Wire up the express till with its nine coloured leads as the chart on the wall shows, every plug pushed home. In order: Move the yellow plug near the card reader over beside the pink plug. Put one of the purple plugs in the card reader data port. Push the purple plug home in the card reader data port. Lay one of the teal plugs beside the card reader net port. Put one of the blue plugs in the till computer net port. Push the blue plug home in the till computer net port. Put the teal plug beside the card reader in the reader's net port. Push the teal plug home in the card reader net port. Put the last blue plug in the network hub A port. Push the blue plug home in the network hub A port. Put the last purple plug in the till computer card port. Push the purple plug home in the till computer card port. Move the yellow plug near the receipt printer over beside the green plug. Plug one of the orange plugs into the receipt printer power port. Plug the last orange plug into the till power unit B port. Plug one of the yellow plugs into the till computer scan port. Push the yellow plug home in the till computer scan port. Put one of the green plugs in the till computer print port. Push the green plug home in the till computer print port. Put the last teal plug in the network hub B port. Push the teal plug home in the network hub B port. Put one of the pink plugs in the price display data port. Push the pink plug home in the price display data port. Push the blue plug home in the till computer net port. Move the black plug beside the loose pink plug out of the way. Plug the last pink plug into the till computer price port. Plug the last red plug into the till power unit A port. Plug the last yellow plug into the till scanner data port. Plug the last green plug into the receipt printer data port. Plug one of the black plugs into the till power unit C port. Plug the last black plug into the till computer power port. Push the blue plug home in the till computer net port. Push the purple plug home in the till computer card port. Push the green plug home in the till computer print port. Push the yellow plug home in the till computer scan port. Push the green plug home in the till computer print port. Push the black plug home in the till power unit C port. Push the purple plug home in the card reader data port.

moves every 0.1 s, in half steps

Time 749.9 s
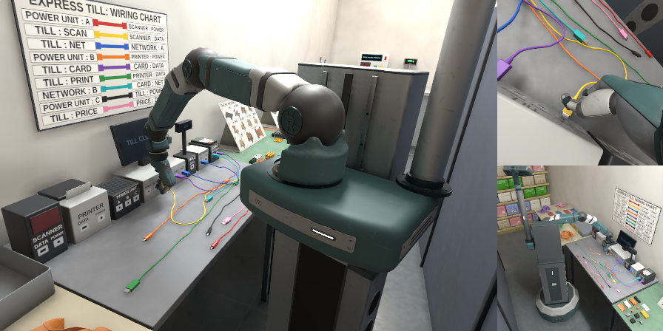C521 R424625505452584525572554457000t552550613i520537613m505537570e474512448

R500498500
hold
hold
R500500500500500500500i500503502
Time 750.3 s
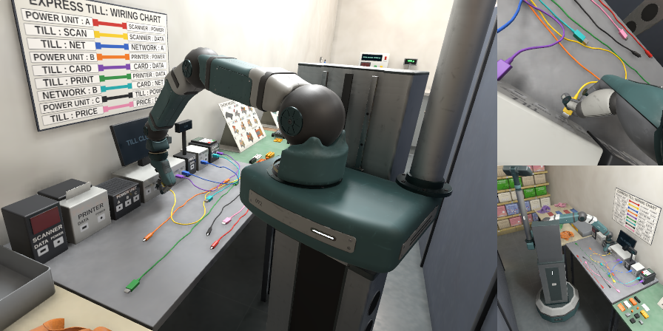C521 R424625505452584525572554457000t552551613i520538613m505537570e474512448

Ri500504502
Ri500504503
hold
Ri500499499
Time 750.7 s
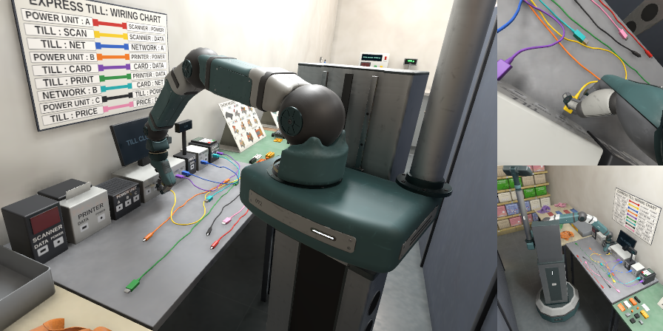C521 R424625505452584525572554457000t551553612i520543617m505537570e474512448

Ri500495497
hold
hold
hold
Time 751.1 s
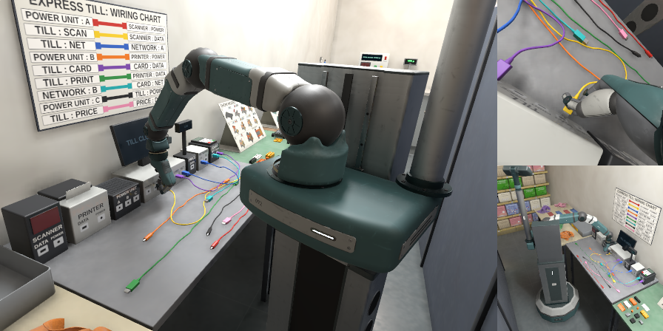C521 R424625505452584525572554457000t551552613i520540614m505537570e474512448

R498500500500498502500
R497502503502496501500
R497502503500496502500
R497502503
